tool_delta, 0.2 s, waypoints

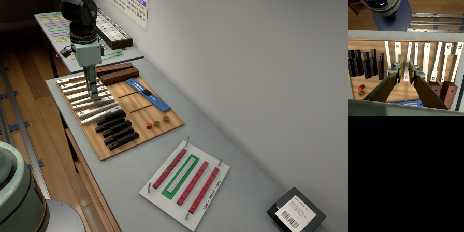R -261 649 781, 2 100 -1, -49 2 87, 20. Base. Camera 732, 9 69 72, 99 -13 0

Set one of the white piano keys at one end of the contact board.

R503505514497501500500 B500500500
